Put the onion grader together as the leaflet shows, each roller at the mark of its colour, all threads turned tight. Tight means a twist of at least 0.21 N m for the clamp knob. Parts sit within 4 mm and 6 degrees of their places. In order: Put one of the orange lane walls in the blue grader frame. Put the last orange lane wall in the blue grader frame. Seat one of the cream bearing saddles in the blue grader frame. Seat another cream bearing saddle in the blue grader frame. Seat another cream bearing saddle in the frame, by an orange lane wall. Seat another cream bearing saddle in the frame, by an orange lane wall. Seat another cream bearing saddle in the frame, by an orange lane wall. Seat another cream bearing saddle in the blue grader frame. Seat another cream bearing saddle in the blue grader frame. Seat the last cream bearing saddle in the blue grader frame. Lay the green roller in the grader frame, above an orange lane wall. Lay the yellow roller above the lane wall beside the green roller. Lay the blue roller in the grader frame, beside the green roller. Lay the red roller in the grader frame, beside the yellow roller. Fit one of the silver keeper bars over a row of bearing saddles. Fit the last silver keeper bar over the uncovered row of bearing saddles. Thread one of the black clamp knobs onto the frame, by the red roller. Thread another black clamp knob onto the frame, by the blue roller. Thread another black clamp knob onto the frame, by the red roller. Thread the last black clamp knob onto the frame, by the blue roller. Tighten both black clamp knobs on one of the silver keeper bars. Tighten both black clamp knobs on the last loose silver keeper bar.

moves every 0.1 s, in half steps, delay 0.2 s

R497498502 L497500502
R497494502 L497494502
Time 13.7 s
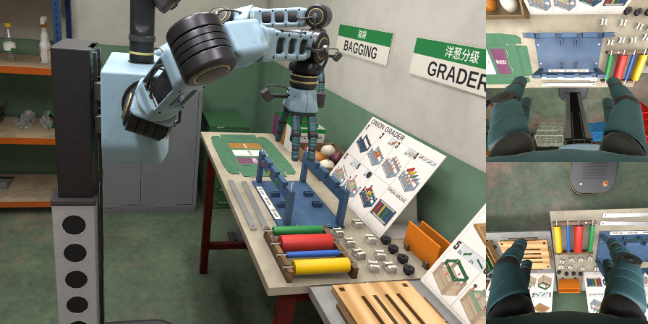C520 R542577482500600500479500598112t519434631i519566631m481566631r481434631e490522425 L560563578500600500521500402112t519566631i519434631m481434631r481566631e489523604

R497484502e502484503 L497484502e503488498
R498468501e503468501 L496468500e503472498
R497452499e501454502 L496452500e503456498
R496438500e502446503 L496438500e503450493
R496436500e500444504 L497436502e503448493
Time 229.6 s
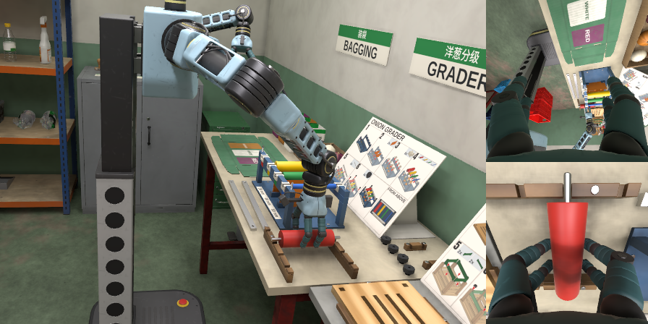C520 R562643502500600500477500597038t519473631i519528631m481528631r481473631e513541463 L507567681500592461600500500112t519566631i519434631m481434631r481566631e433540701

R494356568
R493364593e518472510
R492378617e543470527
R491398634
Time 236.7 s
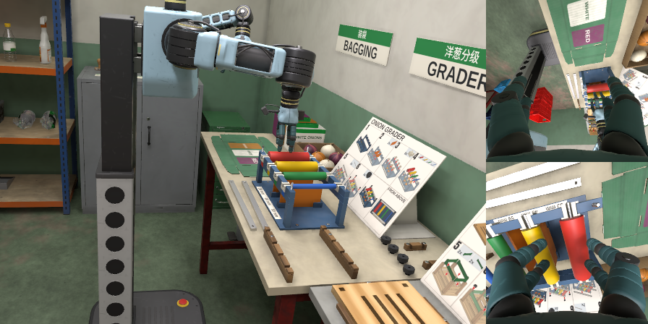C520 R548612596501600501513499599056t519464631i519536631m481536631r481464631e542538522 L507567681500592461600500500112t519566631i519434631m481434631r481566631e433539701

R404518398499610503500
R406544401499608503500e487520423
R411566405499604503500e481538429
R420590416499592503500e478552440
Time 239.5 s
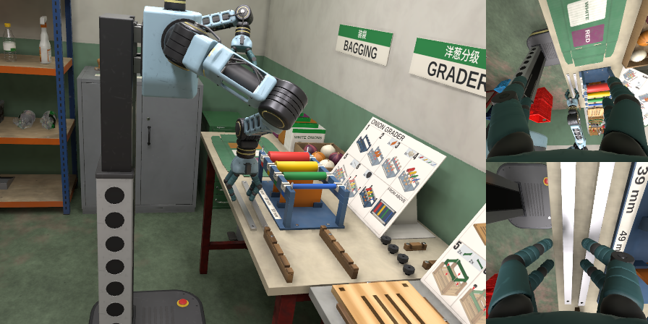C520 R518648565500600500597500523035t519475631i519526631m481526631r481474631e534558499 L507567681500592461600500500112t519566631i519434631m481434631r481566631e433539701

Rt500503500i500494499m500494499r500505499
Rt500511497i500484495m500484495r500516495
Rt500496502i500506503m500507503r500494503
hold
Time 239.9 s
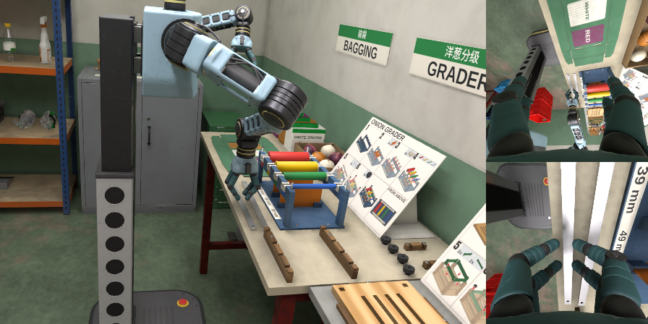C520 R518648565500600500597500523012t519484629i519512628m481512628r481487628e534558499 L507567681500592461600500500112t519566631i519434631m481434631r481566631e433539701

Rt500494502
hold
hold
hold
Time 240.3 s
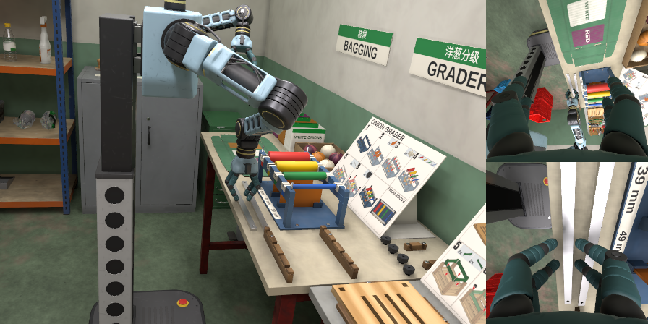C520 R518648565500600500597500523026t519478631i519521631m481521631r481479631e534558499 L507567681500592461600500500112t519566631i519434631m481434631r481566631e433539701

hold
R499506498
R499518498502502499500
R499528498
R498530497
R498524497
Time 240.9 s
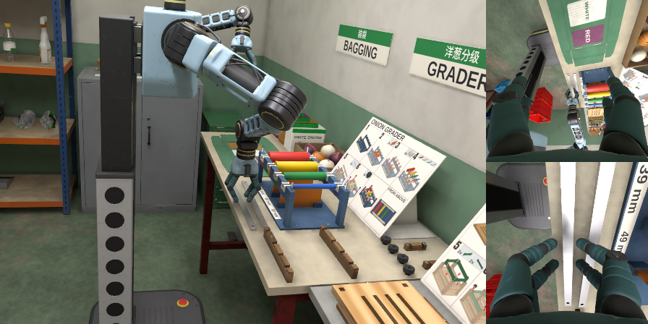C520 R518651565500600500597500522026t519478631i519521631m481522631r481479631e533559500 L507567681500592461600500500112t519566631i519434631m481434631r481566631e433539701

R498514497
hold
hold
Rt500505500i500495500m500494500r500505500
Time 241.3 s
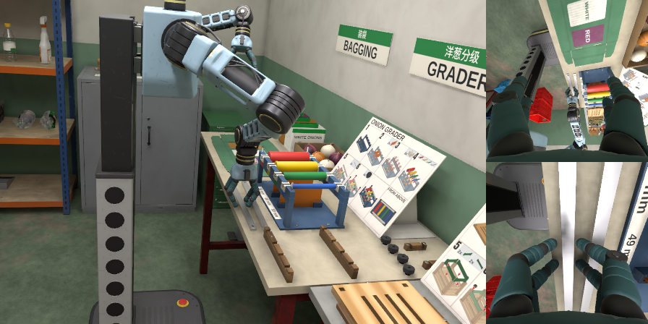C520 R518654565500600500597500522026t519478631i519521631m481522631r481479631e533561500 L507567681500592461600500500112t519566631i519434631m481434631r481566631e433539701

R499502498
Rt500505500i500494500r500505500
Rt500505500i500497500m500494500r500505500
Rt500505500i500500499m500494500r500505500
Rt500501500i500501500m500494500r500505500
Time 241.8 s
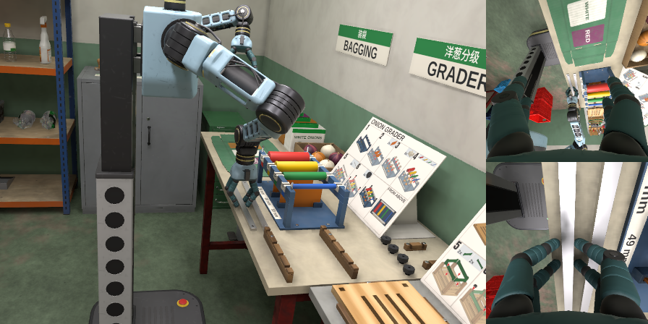C520 R518654565501600500597499522017t519484631i519517631m481518631r481483631e533561500 L507567681500592461600500500112t519566631i519434631m481434631r481566631e433539701

Rt500505498i500491497m500491497r500507497
Rt500515493i500475489m500476488r500521489
Rt500523487i500463478m500464477r500534478
Rt500525485i500462475m500461474r500537475
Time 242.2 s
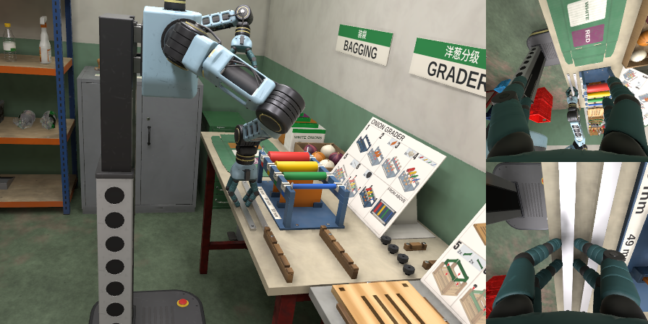C520 R518654565501600500597499522014t519486631i519516631m481516632r481486631e533561500 L507567681500592461600500500112t519566631i519434631m481434631r481566631e433539701

Rt500525486m500462475
Rt500524487i500462475
hold
hold
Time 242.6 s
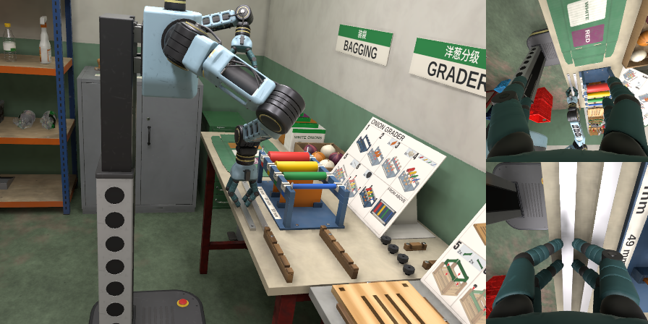C520 R518654565501600500597499522011t519487630i519515631m481514631r481487630e533561500 L507567681500592461600500500112t519566631i519434631m481434631r481566631e433539701

R498472497
R499440498
R508396502e518442479
R519366504
R535352506
R553350509
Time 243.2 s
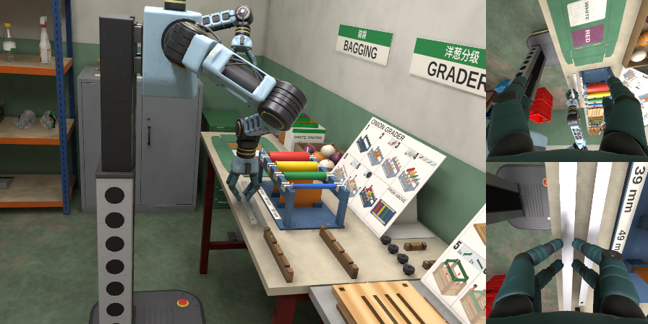C520 R519643565500600501598499522011t519487630i519515631m481514631r481487630e535554497 L507567681500592461600500500112t519566631i519434631m481434631r481566631e433539701

R573360515
R594372521
R614392527e513438513
R631412530
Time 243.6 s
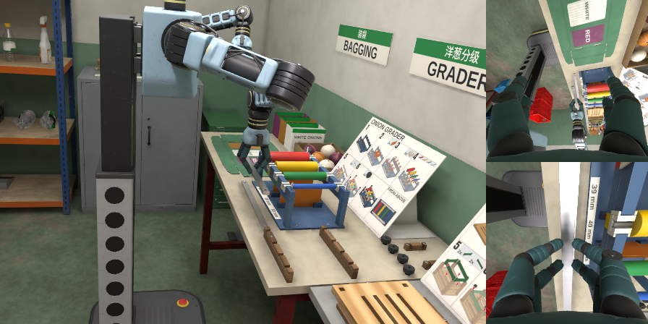C520 R528619567500600501597499522011t519487630i519515631m481514631r481487630e536542494 L507567681500592461600500500112t519566631i519434631m481434631r481566631e433539701

R642434533
R650456535500500500500
R653480535500500500500
R652502534
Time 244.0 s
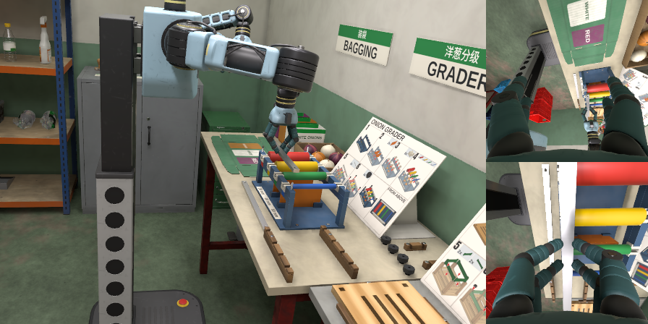C520 R550606572500600500597500522011t519487630i519515631m481514631r481487630e539536499 L507567681500592461600500500112t519566631i519434631m481434631r481566631e433540701

R641524531e514518588
R623540526e508522587
R587550518
R553548509
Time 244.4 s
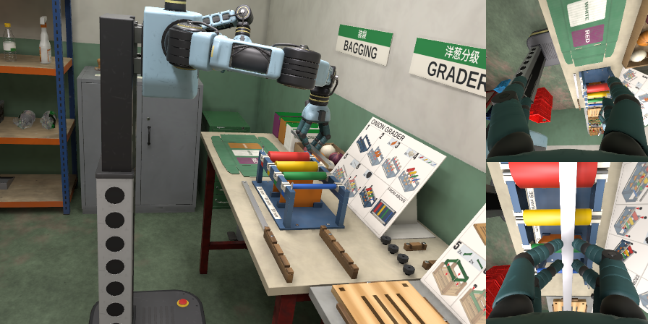C520 R575606578498600500597502522011t519488630i519515631m481514631r481487630e542538513 L507567681500592461600500500112t519566631i519434631m481434631r481566631e433539701

R525536503
R511522498
hold
R499504498
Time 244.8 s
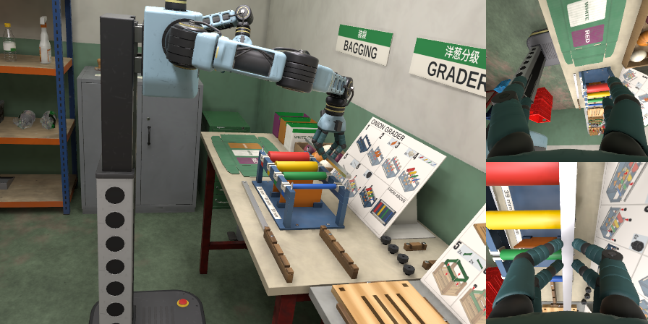C520 R584613580499600500597501522011t519488630i519515631m481514631r481487630e541541519 L507567681500592461600500500112t519566631i519434631m481434631r481566631e433540701

hold
hold
hold
hold
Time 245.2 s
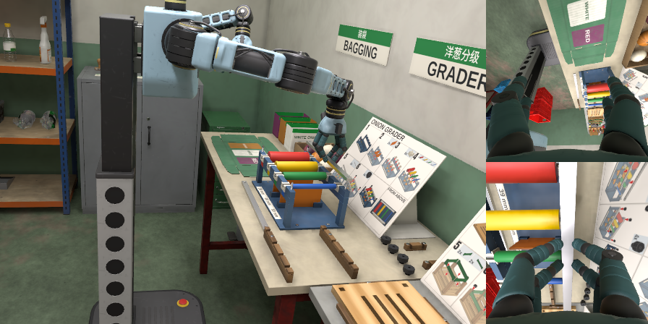C520 R585614581500600500597500522011t519487630i519515631m481514631r481487630e541542519 L507567681500592461600500500112t519566631i519434631m481434631r481566631e433540701

Rt500523488m500462474
R498498497
R497498495
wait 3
R496504498501498497500
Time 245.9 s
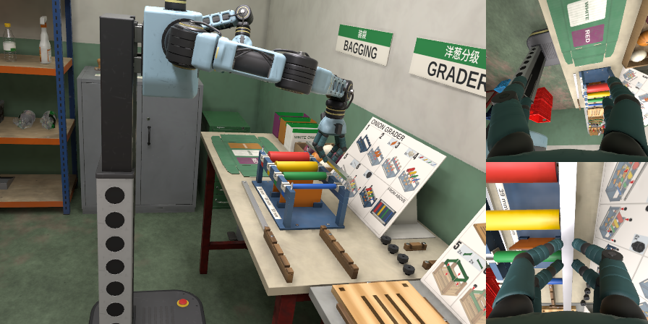C520 R584615580500600500597500522011t519487630i519515631m481514631r481487630e541542519 L507567681500592461600500500112t519566631i519434631m481434631r481566631e433540701

R494510499
R493514497501498497500
R496514498
R498510497
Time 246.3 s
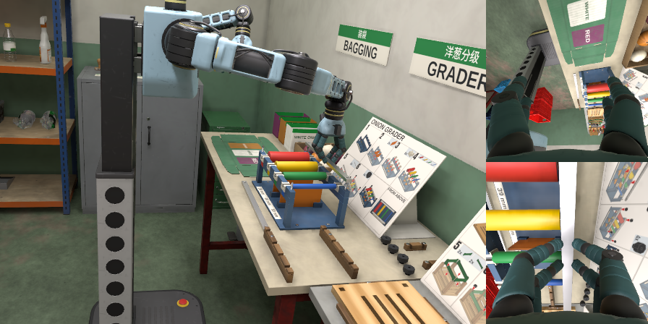C520 R584616580501600500597499523011t519487630i519515631m481514631r481487630e541542518 L507567681500592461600500500112t519566631i519434631m481434631r481566631e433540701

hold
hold
hold
hold
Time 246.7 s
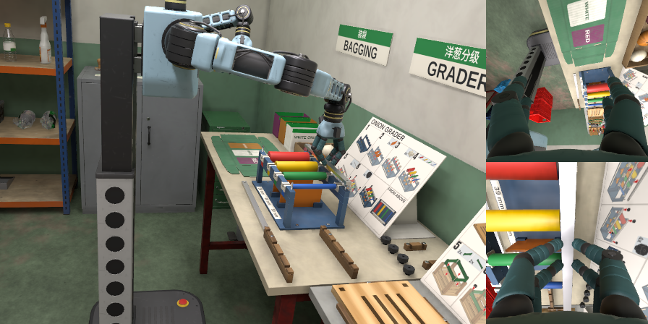C520 R584618580501600500597499524011t519487630i519515631m481514631r481487630e541543519 L507567681500592461600500500112t519566631i519434631m481434631r481566631e433540701

R496508498
R496518498
R496526498
R496526498
R496518498
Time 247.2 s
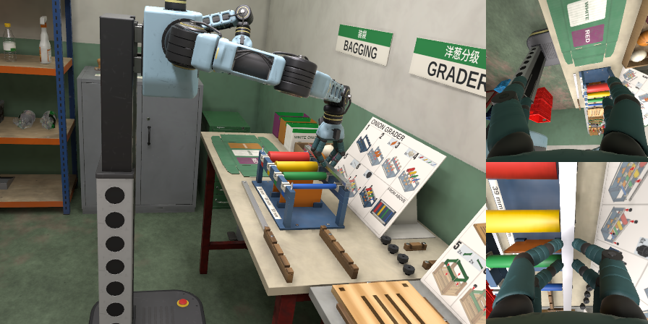C520 R584621580501600500597499523011t519487630i519515631m481514631r481487630e541544519 L507567681500592461600500500112t519566631i519434631m481434631r481566631e433540701

hold
hold
hold
Rt500517492i500469482m500469482r500529483
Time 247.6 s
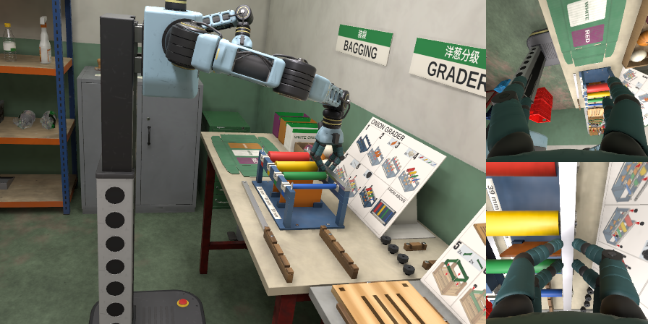C520 R584622580501600500597499523011t519487630i519515631m481514631r481487630e541546520 L507567681500592461600500500112t519566631i519434631m481434631r481566631e433540701

Rt500506498i500489496m500489496r500511496
Rt500499500i500501500m500501500r500499500
Rt500497500i500503500m500503500r500497500
Rt500495500i500504500m500504500r500495500
Rt500492501i500507500m500507500r500491500
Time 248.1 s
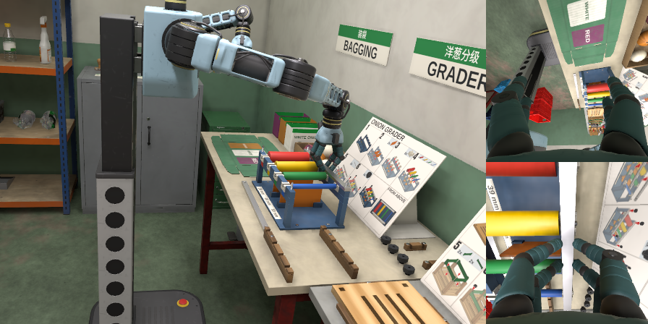C520 R584622580501600500597499523015t519486630i519517631m481517631r481486631e541546520 L507567681500592461600500500112t519566631i519434631m481434631r481566631e433540701

Rr500493500
Ri500503500m500504500
hold
hold
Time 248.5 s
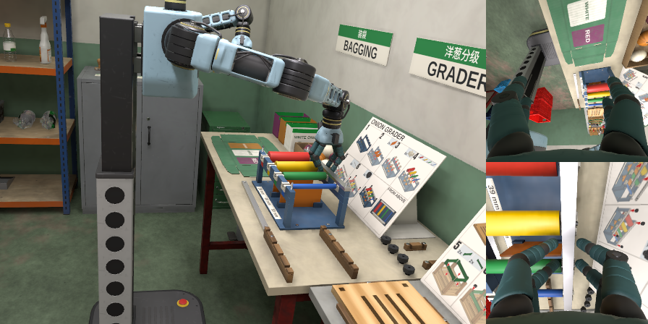C520 R584622580501600500597499523028t519478631i519523631m481523631r481478631e541546520 L507567681500592461600500500112t519566631i519434631m481434631r481566631e433540701

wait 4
R499496498
R498478497
R492456495
R476444492
R451444486e505464459
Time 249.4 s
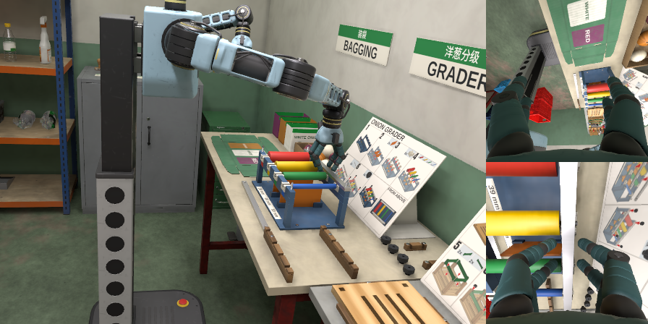C520 R584620580501600500597499524029t519478631i519523631m481524631r481477631e541545519 L507567681500592461600500500112t519566631i519434631m481434631r481566631e433540701

R416456476500502500500
R380468465
R354484458499504503500m500499500
R342500456499504503500e484492423
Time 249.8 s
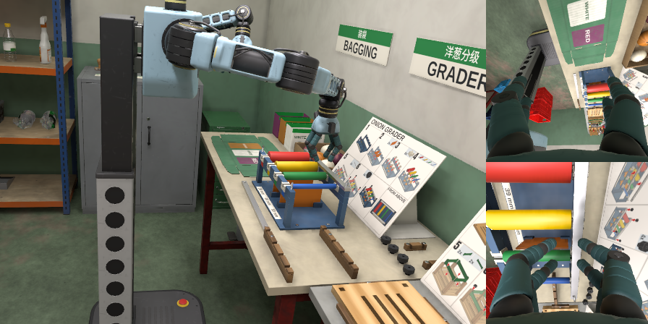C520 R575613578502600500597498523029t519478631i519523631m481524631r481477631e541539509 L507567681500592461600500500112t519566631i519434631m481434631r481566631e433540701

R339518456e482504435
R344534457499504503500e484510453
R362544462
R382552468500502504500
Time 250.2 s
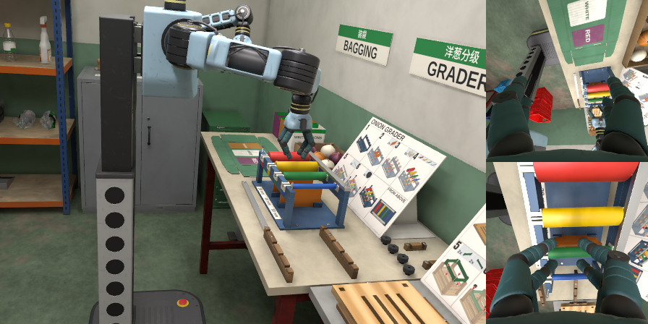C520 R550613572502600500598498521029t519478631i519523631m481523631r481477631e538539497 L507567681500592461600500500112t519566631i519434631m481434631r481566631e433540701

R403562474500502504500
R421570477
R444574483499502503500
R462576489
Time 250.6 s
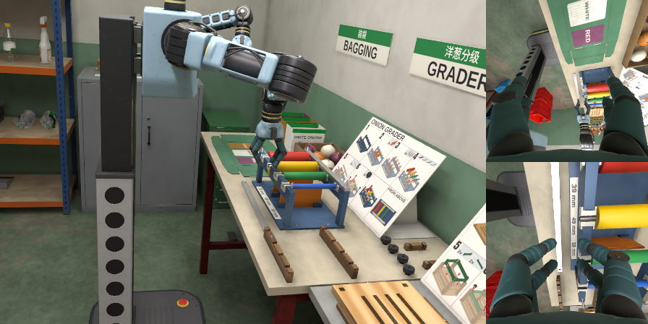C520 R531622567501600500598499520029t519478631i519523631m481523631r481477631e536544494 L507567681500592461600500500112t519566631i519434631m481434631r481566631e434540701

R479572492
R490568495e496530512
R495564496e498524515
R499562498
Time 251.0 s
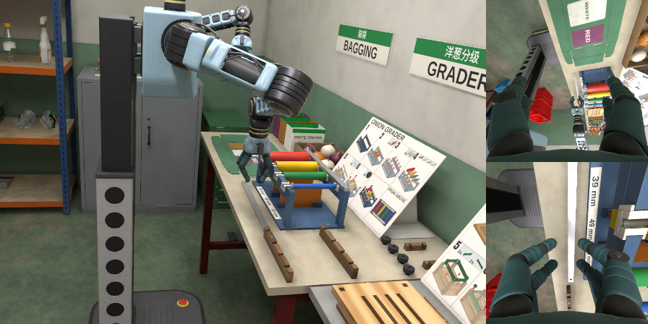C520 R525634565500600500598500519029t519478631i519523631m481523631r481477631e535551496 L507567681500592461600500500112t519566631i519434631m481434631r481566631e434540701

R504560500
R507554500
R507536500
hold
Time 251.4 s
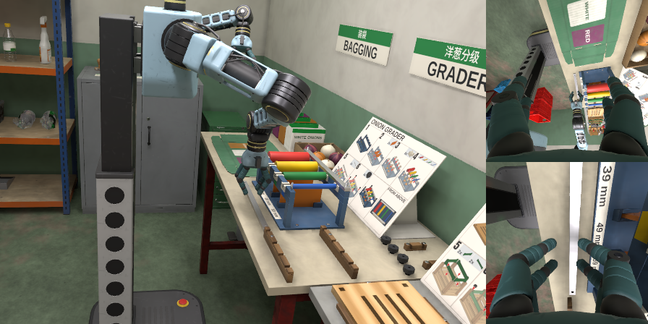C520 R526645565500600500598500519029t519478631i519523631m481523631r481477631e535555498 L507567681500592461600500500112t519566631i519434631m481434631r481566631e433539701

hold
hold
hold
hold
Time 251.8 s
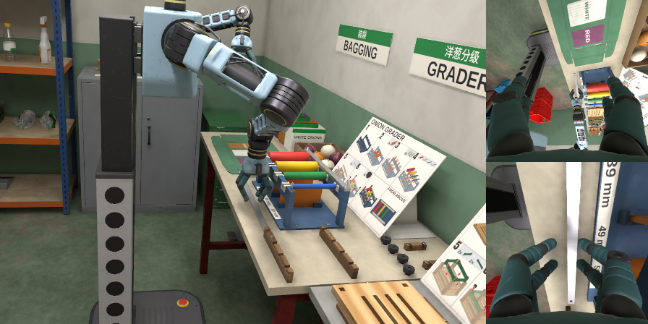C520 R527648566500600500598500519029t519478631i519523631m481523631r481477631e535556499 L507567681500592461600500500112t519566631i519434631m481434631r481566631e433539701

hold
R501500497
hold
hold
R499500498
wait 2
R504510500
R507520500
R507528500502500499500
R503530498
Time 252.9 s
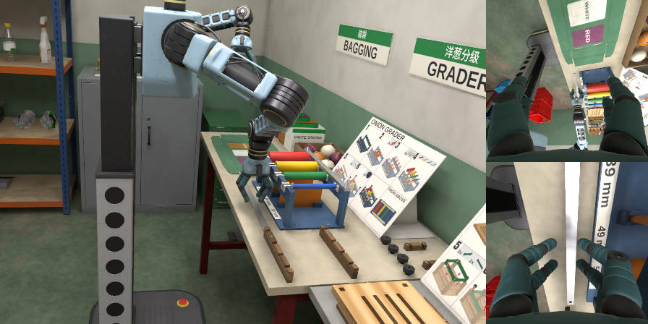C520 R528650566500600500598500519029t519478631i519523631m481523631r481477631e534557500 L507567681500592461600500500112t519566631i519434631m481434631r481566631e433539701

R501522497
hold
hold
Rt500499500
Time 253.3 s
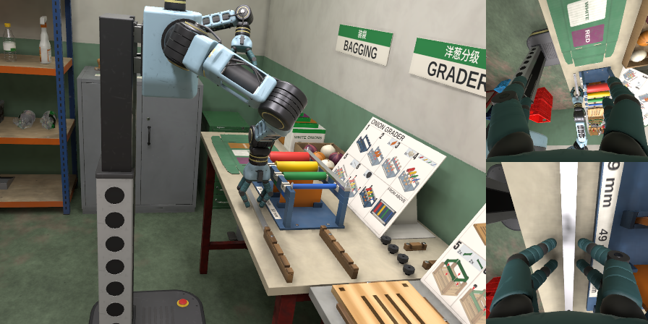C520 R528654566500600500598499519029t519478631i519523631m481523631r481477631e534559500 L507567681500592461600500500112t519566631i519434631m481434631r481566631e433539701

hold
Rm500501500
Rt500505500i500495500m500494500r500504500
hold
Rt500505500i500495500r500504500
Rt500505500i500495500m500494500r500504501
R497502499t500505500i500495500m500494500r500504501
